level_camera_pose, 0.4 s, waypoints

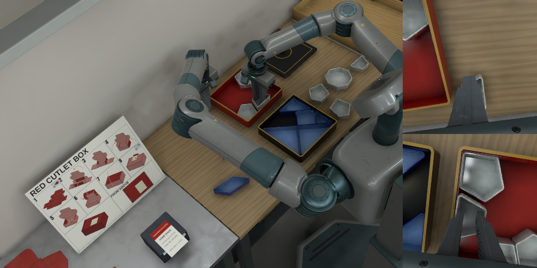R 8 1481 1230, 0 100 0, -72 0 70, 21. L -201 1469 1216, 0 100 0, -72 0 -70, 0. Base. Camera 2419, -12 80 59, 99 15 0
R502870558500600500428500570021 L450867554500600500428500430000 B500500500

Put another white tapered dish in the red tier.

R502876557500600500428500570025 L450867554500600500428500430001
